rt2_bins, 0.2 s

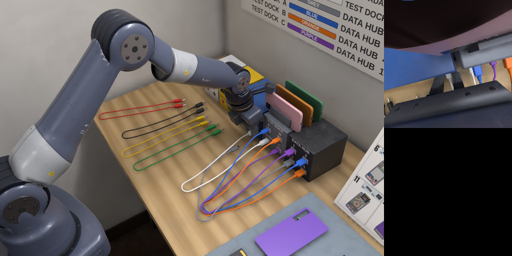R 666 -156 38, 28 -9 -96, -33 -95 0, 21. Camera -18 -600 771, 53 54 -66, 65 -75 -9

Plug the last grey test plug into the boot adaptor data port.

0 127 129 146 128 128 128 207
